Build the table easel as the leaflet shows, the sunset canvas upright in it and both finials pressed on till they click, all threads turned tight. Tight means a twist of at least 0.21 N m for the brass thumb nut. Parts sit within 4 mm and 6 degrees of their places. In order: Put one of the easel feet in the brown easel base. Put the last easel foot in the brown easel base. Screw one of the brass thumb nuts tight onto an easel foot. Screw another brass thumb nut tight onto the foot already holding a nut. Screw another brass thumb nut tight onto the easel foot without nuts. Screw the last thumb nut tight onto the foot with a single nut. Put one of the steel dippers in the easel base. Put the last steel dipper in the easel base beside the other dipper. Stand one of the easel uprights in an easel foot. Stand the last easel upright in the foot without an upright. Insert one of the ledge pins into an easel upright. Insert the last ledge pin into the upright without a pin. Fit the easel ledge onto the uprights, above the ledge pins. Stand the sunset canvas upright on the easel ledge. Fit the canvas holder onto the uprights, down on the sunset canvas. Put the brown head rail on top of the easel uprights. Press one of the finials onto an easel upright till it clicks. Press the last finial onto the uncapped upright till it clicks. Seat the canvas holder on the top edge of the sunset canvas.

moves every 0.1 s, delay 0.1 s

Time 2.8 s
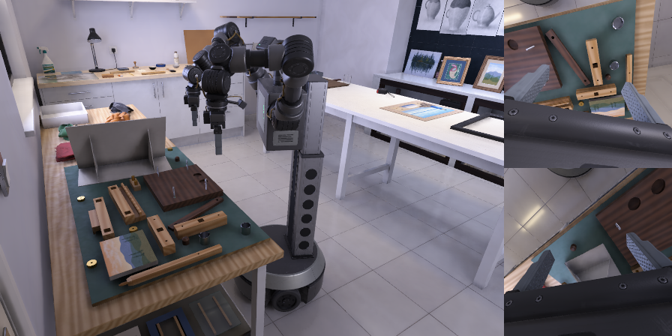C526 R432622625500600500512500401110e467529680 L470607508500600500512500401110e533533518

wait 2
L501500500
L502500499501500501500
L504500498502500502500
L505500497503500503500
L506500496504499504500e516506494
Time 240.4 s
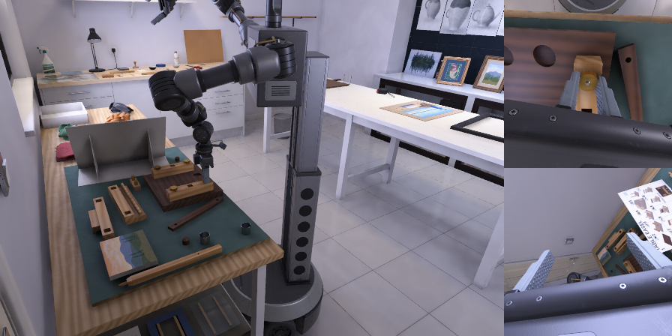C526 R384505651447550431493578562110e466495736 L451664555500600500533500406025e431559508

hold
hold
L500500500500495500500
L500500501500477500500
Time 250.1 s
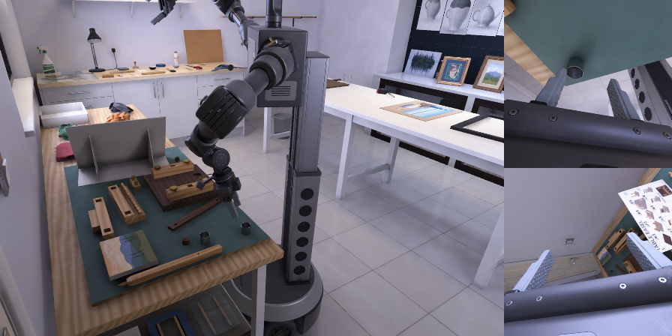C526 R384505650447550431493578562110e466495736 L488663494532595501506497600062e480559449

L509517493498496499500
L504510499
hold
hold
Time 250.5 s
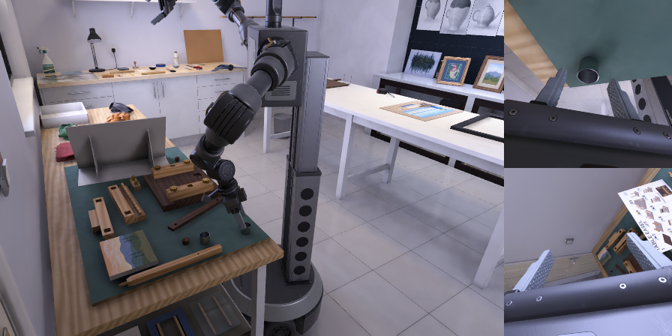C526 R384505651447550431493578562110e466495736 L492670490535594501497500600062e483562448

hold
hold
L500502500
L502505500
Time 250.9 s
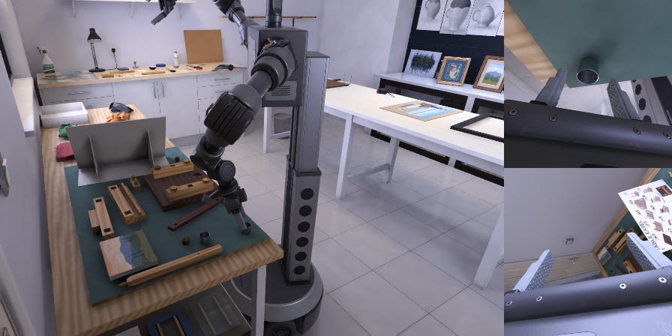C526 R384505650447550431493578562110e466495736 L492670490535594501497500600062e483563448

L504510500
L505513500500501501500
L505513500
L503509500
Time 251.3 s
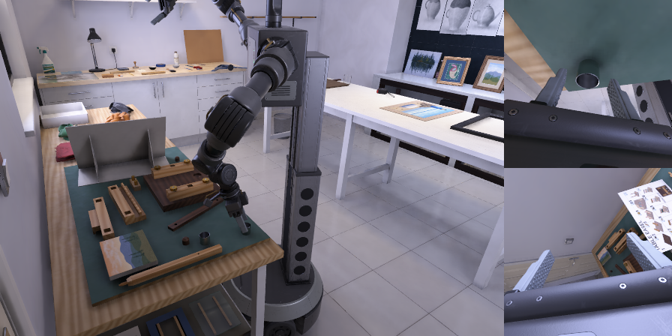C526 R384505651447550431493578562110e466495736 L494675490534594501498500600062e484565449

L502505501
hold
hold
L500500500500500500460
L500500499500500500460
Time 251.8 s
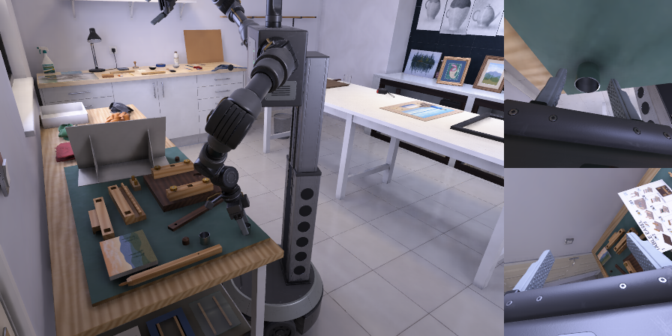C526 R384505651447550431493578562110e466495736 L494676490534594501498500600062e484566449

L500500499500500500460
L500500500500499500460
L500500500500499500460
L500500500500500500490
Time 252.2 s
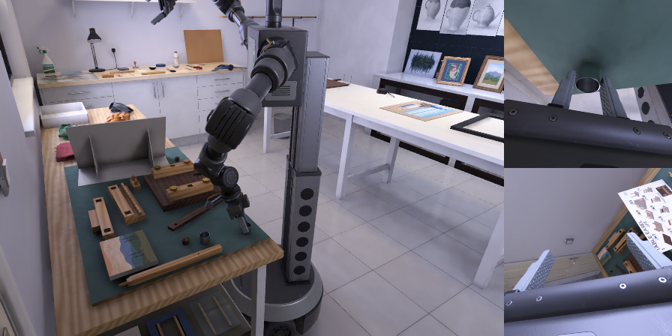C526 R384505650447550431493578562110e466495736 L494676490534594501498500600034e484566449

L500499500500500500490
L500494500500500500490
L500488500
L500480500
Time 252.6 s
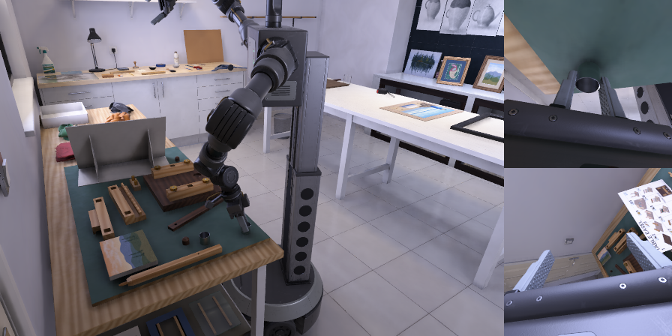C526 R384505650447550431493578562110e466495736 L494674490534594501498500600034e484565448

L501475500
L501476500
L501482500
L500490500
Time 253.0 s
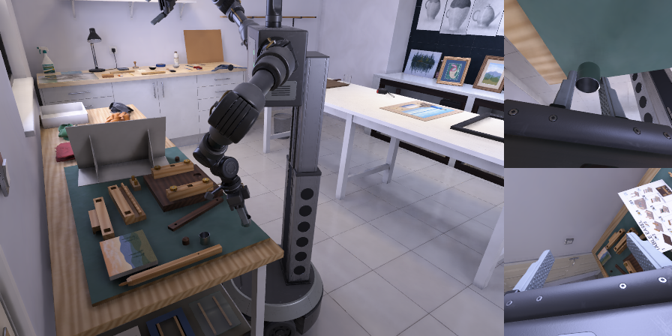C526 R384505651447550431493578562110e466495736 L494666490533594501498500600034e486561446

hold
hold
hold
hold
L497493506
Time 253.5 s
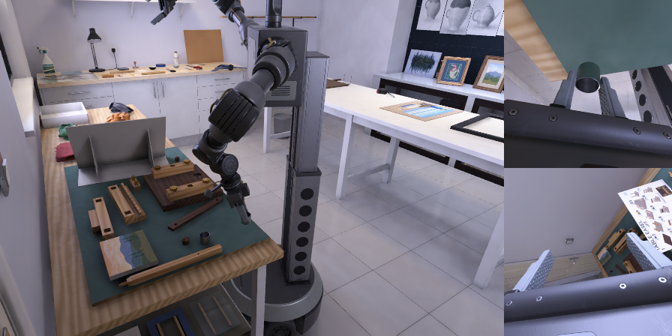C526 R384505650447550431493578562110e466495736 L494665490534594501498500600034e487560446

L493484513e486493504
L486471525
L482461533
L478455541500501499500
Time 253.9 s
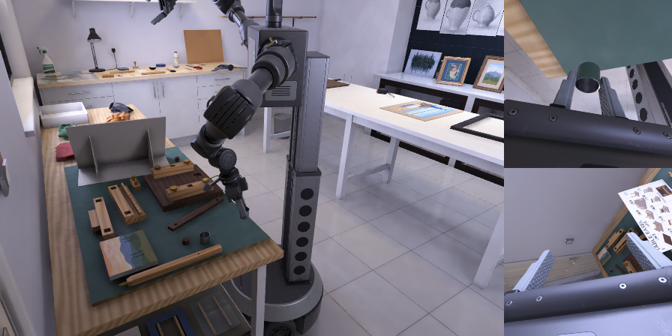C526 R384505650447550432493578562110e466495736 L491658496533594501498500600034e479556448

L476454545500502499500
L473463549500504499500e439483540
L471472553500506500500e431478554
L468484557500509500500e431483565
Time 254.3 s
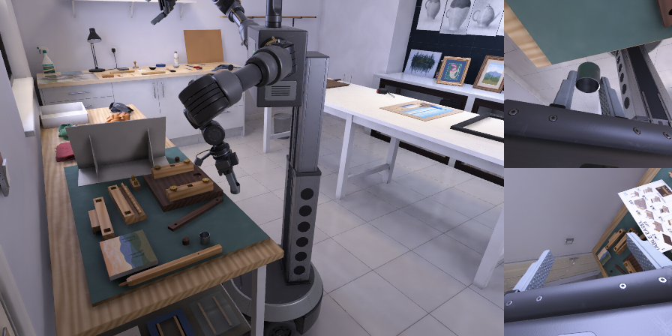C526 R384505650447550432493578562110e466495736 L481642513533594500501500600034e457550462

L466492560500511500500
L465498563500511500500
L465500563500511500500
L466500563500511500500e465495572
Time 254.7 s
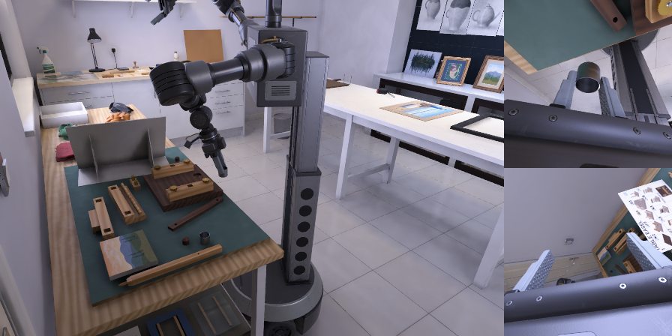C526 R384505651447550432493578562110e466495736 L470639533533594495513500599034e440548482

L466500561501511500500e471486573
L465500562501511501500e476484576
L466503560500511501500
L470513553500512500500
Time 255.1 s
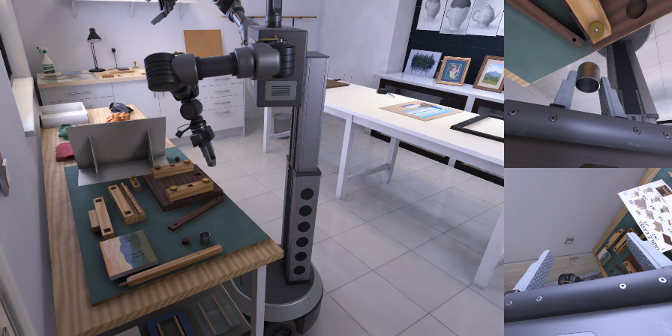C526 R384505650447550432493578562110e466495736 L456639556532594491527500596034e428544510

L476525542500512500500
L484541526500511500500
L491549513500510500500
L497546503500508500500
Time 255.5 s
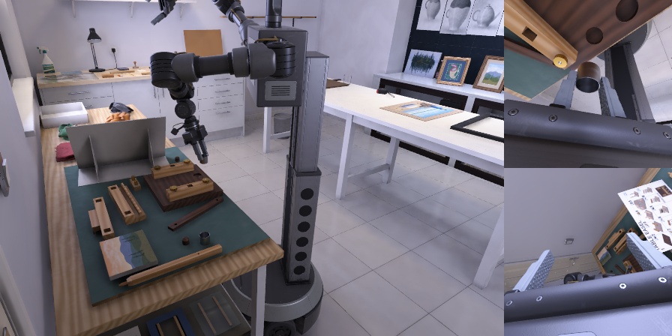C526 R384505651447550431493578562110e466495736 L447648573531594485542500591034e426549532

L499535499501506501500
L500519498
hold
hold
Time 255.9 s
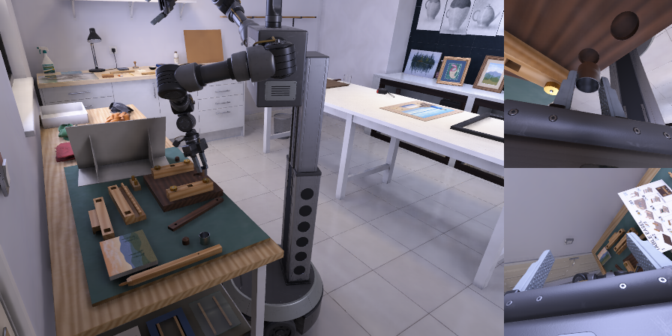C526 R384505651447550431493578562110e466495736 L446662574530594483549500587034e428559538

hold
hold
L500501500
hold
L500503500
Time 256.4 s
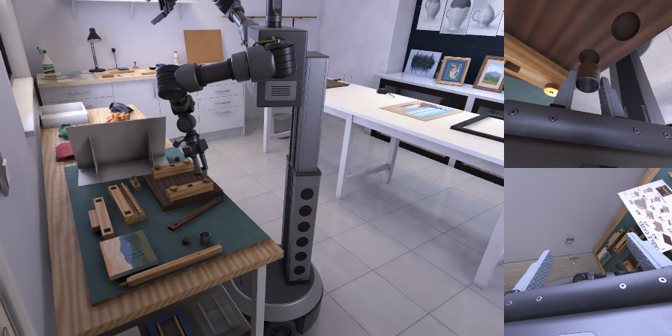C526 R384505651447550431493578562110e466495736 L446662574530594483549500587034e428559538

L500504499
L500506499
L500506499
L500506500
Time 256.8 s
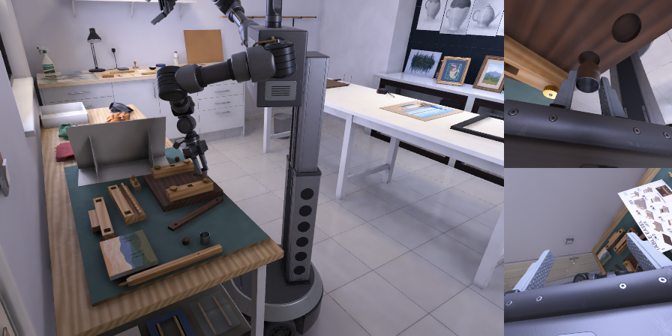C526 R384505651447550431493578562110e466495736 L446664574530594483549500587034e428560538

L500506500
L500506499
L500506499
L500506499
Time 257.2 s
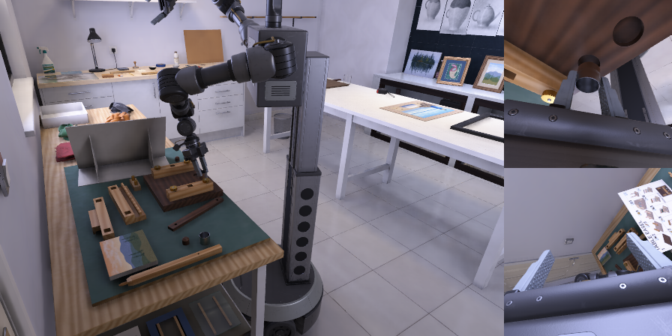C526 R384505651447550431493578562110e466495736 L446666574530594483549500587034e429562538

L500506500
L500506500499500500500
L500506500
L500506500
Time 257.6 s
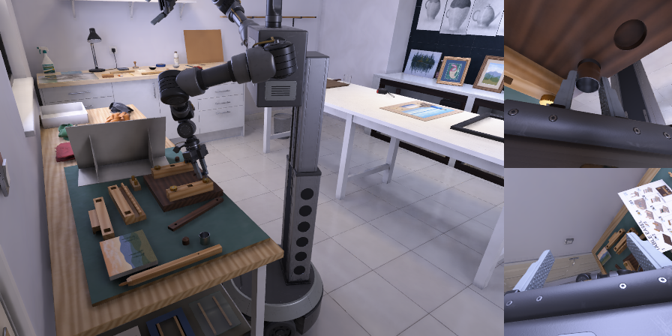C526 R384505651447550431493578562110e466495736 L446668574530594483549500587034e429563539

L500506499
L500506499
L500506499
L500505500
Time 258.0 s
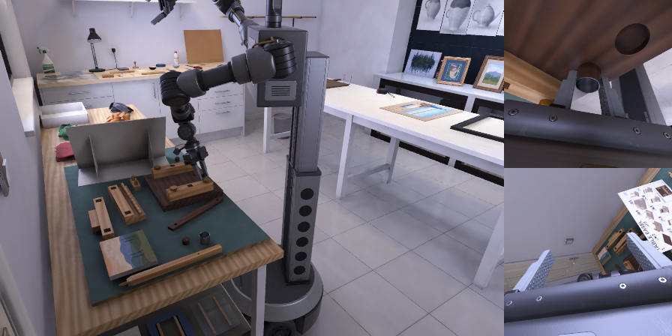C526 R384505651447550431493578562110e466495736 L446671574530594482549501587034e430565540

L500504500
hold
L500500500
hold
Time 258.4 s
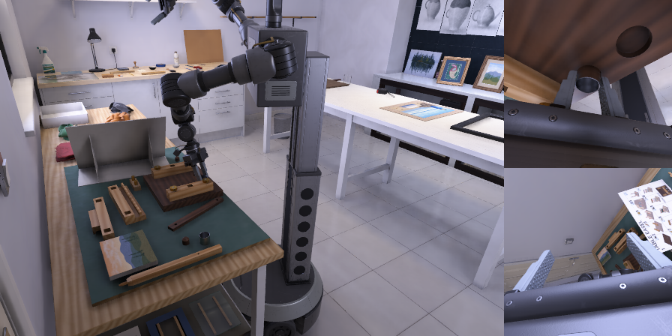C526 R384505651447550431493578562110e466495736 L446672573530594482549501587034e430566540

hold
hold
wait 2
L500500500500500500516
hold
